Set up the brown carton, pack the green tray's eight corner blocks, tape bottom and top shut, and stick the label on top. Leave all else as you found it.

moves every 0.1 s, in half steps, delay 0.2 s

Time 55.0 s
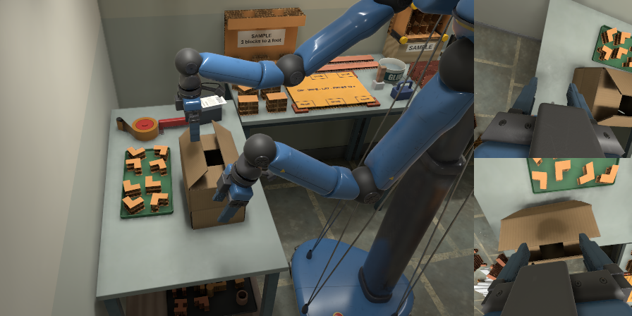C541 R469682494500600500475500597094e544641518 L493692417464593501470487594057e584671427

L481502448505468485500
L480502450505468485500
L479500452505468485500
L476500453505468485500
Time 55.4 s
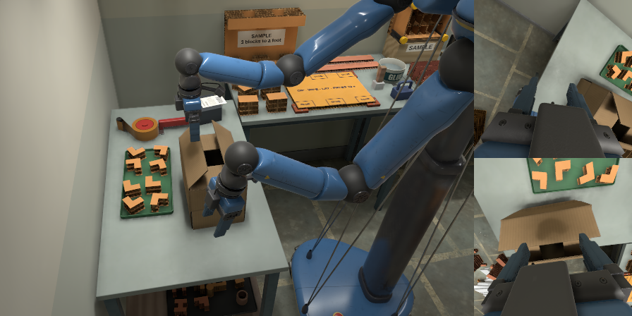C541 R469682494500600500475500597094e544641518 L489692406475597497446488583057e574665423

L474502454505468485500
L474502454505468485500
L473500456505468485500
L473500456505468485500
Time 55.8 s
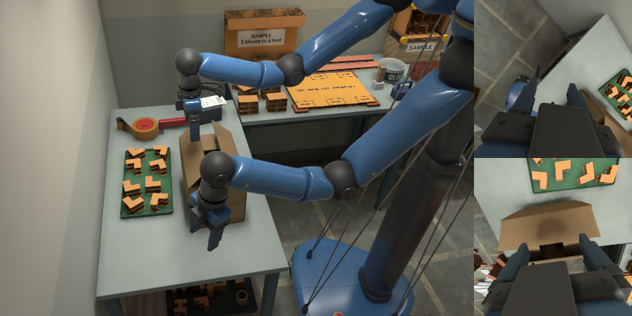C541 R469682494500600500475500597094e544641518 L483693395488599497426493566057e563656417

L476500459504470487500
L485500475504482493500
L495500491501494498500
hold
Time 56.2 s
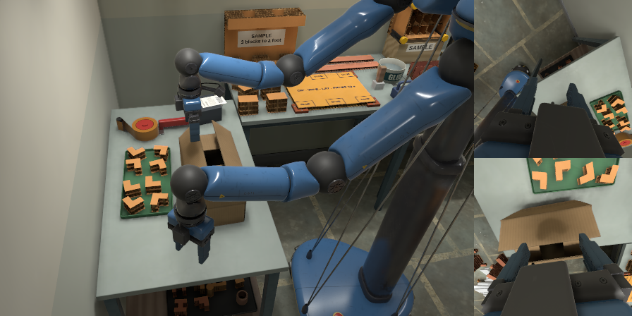C541 R469682493500600500475500597094e544641518 L478693386500600500412500548057e553643411

hold
hold
hold
B500499498
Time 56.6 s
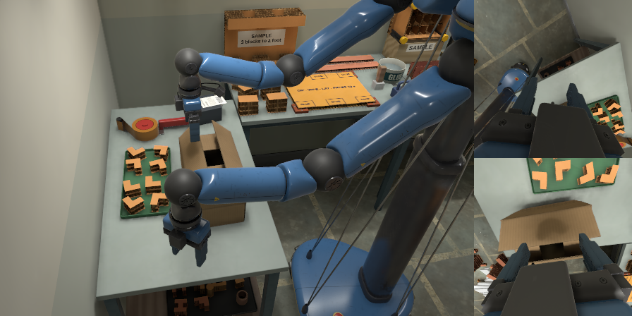C541 R469682494500600500475500597094e543641518 L477693386500600500411500547057e553643411

B503497491
B507493481
B511490471
B515486463
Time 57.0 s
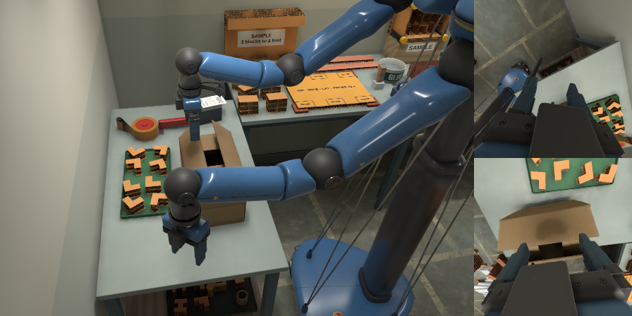C541 R469682497500600501477499597094e543641522 L475693389500600500412500548057e549643414

B518483455
R496502507 B520480448
L500498504 B522478441
B524476436
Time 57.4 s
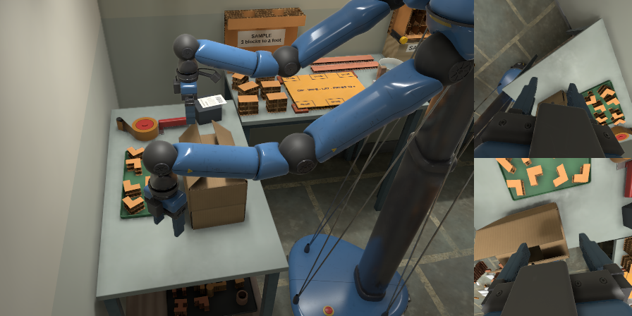C541 R464682524500600500489500599094e540641541 L456693416500600500419500559057e532643434

B525475432
B525474430
B526473427
B527473427
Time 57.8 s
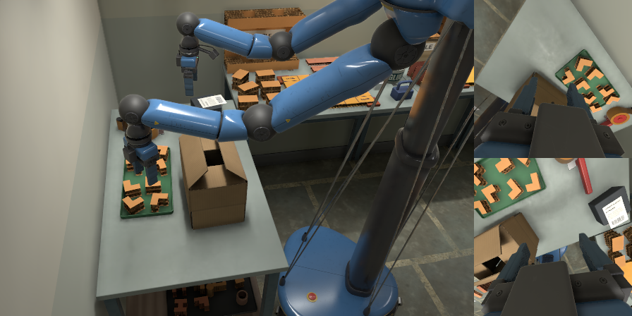C541 R463682569500600500509500600094e542641571 L434693465500600500433500574057e512643468

B527474429
B526474431
B524476435
B522478440
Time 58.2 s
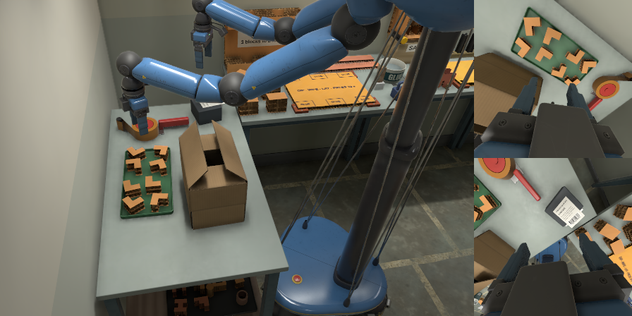C541 R473683618500600500531500595094e550641602 L422693523500600500451500587057e498643508

B520480446
B517483453
B514486461
B512489470
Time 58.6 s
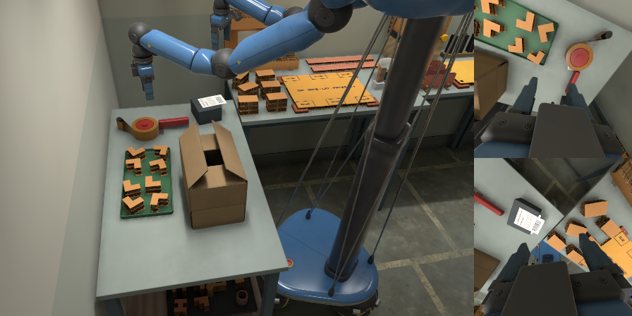C541 R490682655500600500548500588094e562641624 L422693571500600500467500594057e494643540

B509493479
B505496488
hold
hold
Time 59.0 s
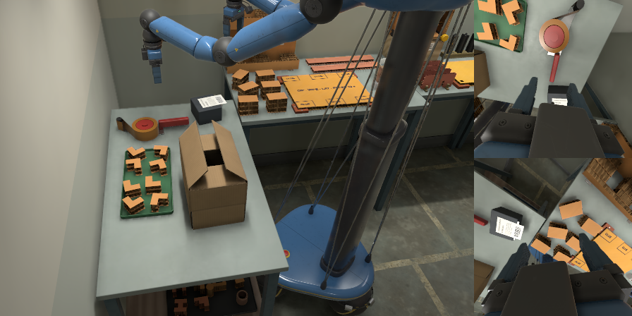C541 R499682672500600500555500584094e567641632 L425693593500600500475500597057e494643554

hold
hold
hold
hold
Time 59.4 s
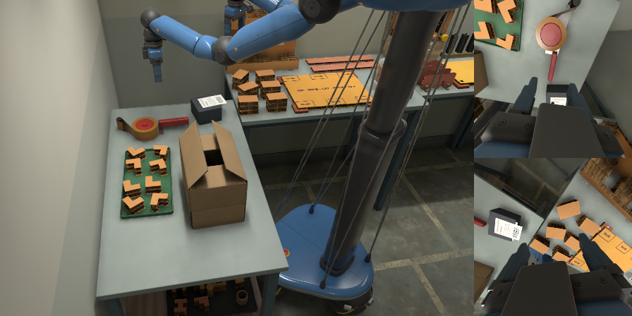C541 R499682671500600500555500583094e567641632 L425693592500600500475500597057e494644553

hold
hold
hold
hold
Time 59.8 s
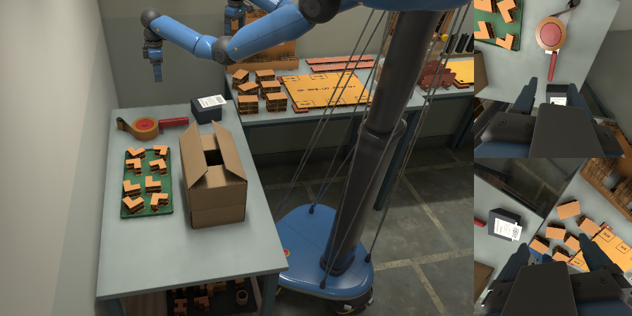C541 R500682672500600500555500583094e567641632 L425693593500600500475500597057e494644554

R501500498 L501500498
R500510500e500510500 L500508500e500510500
R502522501e500522500 L502522501e500522500
R502532501e500534500 L502532501e500534500
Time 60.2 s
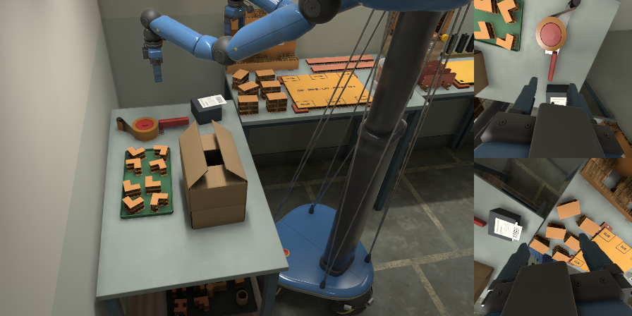C541 R499682671500600500555500583094e567641632 L425693593500600500475500597057e494644553

R499540502e500540500 L499542502e500540500
R500550500e500544500 L498550499e500542500
R500548500e501542498 L500546500e500542500
R501544498e501542498 L501544498e500542500
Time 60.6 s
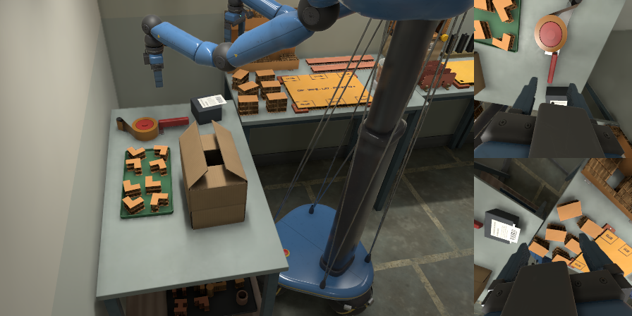C541 R500691671500600500555500583094e567650632 L425702593500600500475500597057e494653553

R501540498e500540500 L503542499e500540500
R500538500e500538500 L501538498e500538500
R500534500e500538500 L500534500e500538500
R500536500e500540500 L500536500e500540500
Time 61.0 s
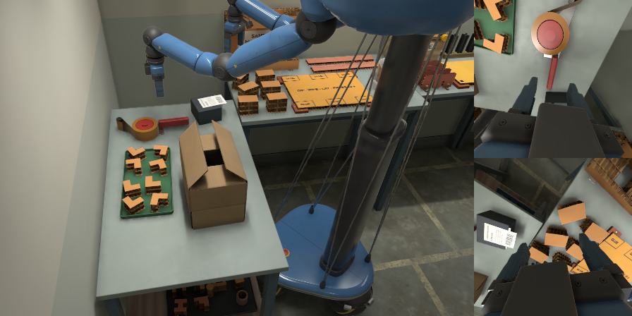C541 R500701671500600500555500583094e568659632 L425712593500600500475500597057e494662553

R500540500e500540500 L500538500e500540500
R500540500e500540500 L500540500e500540500
R501538498e500540500 L500538500e500540500
R501538498e500540500 L502538501e500540500
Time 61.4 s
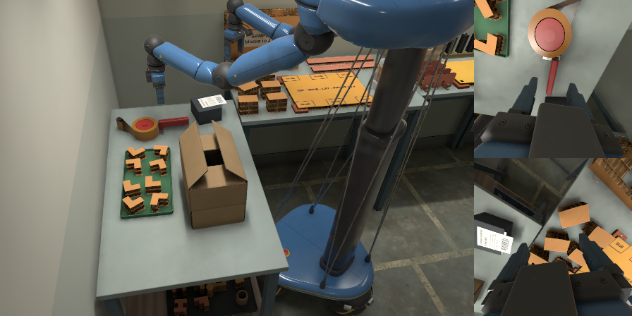C541 R499710671500600500555500583094e567668632 L425721593500600500475500597057e494671553

R500538500e500540500 L502538501e500540500
R502538501e500540500 L501538498e500540500
R502538501e500540500 L501538498e500540500
R500538500e500540500 L500538500e500540500
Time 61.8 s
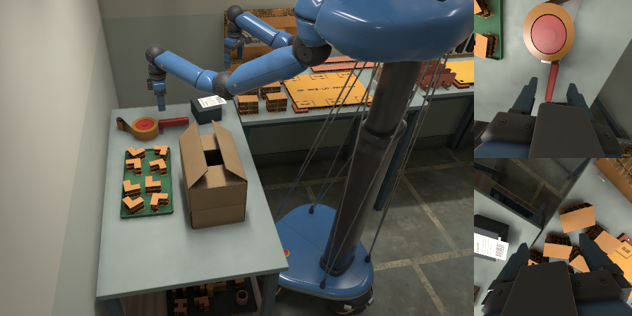C541 R499719671500600500555500583094e568677632 L425730593500600500475500597057e494680553

R500532500e498540499 L500532500e500540500
R501522498e497532501 L500522500e499534502
R501510498e500518500 L500510500e500518500
hold
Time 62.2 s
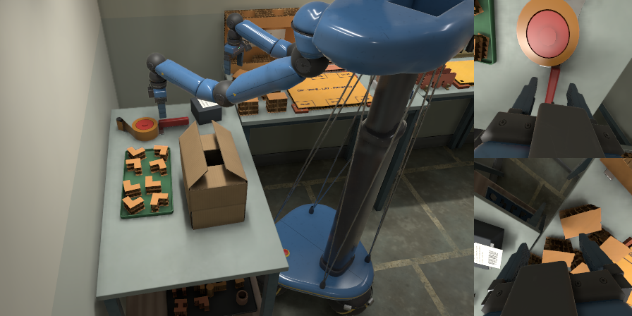C541 R500726671500600500555500583094e567685632 L425737593500600500475500597057e494688553

hold
hold
R500502500
L500502500
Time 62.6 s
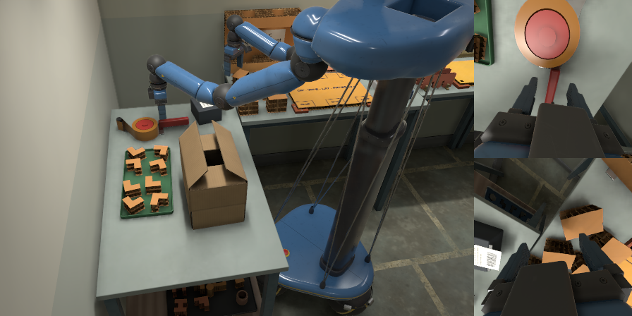C541 R500727671500600500555500583094e567686632 L425738593500600500475500597057e494688553

L504520502
L509550504
L511564505
L506556505
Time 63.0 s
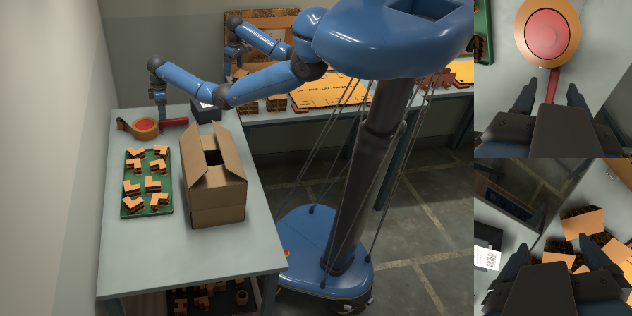C541 R499727671500600500555500583094e567686632 L425741593500600500475500597057e495690553

L503550504
L500546500
L501532498
L501512498
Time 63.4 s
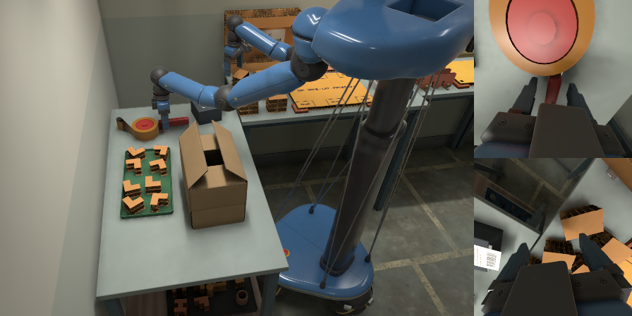C541 R499727671500600500555500583094e567686632 L427754594500600500475500597057e495690554

hold
L500502500500502500460
R500500500 L500502500500500500460
L500502500500500500460
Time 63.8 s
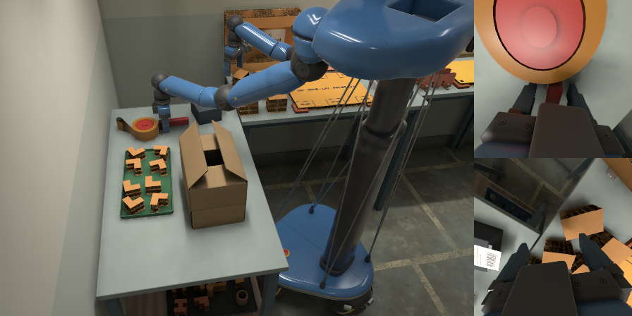C541 R500727671500600500555500583094e567686632 L427757594500600500476500597057e495690554

hold
hold
L500502500501500498460
L501502498501500498470
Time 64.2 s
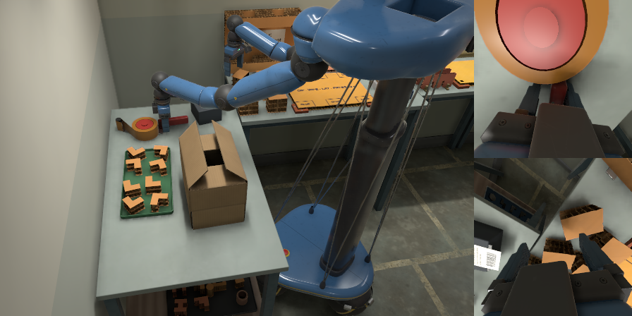C541 R500727671500600500555500583094e567686632 L426757594499600500476500597030e495690554

hold
hold
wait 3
L503474499
L504450502501502503500
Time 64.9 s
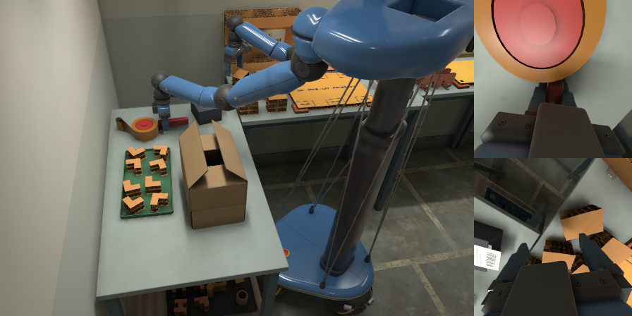C541 R500727671500600500555500583094e567686632 L426757594500600500476500597026e495689554

L500448504504508515500
L505460507507518526500
L510468507508522529500
L510470507508524529500
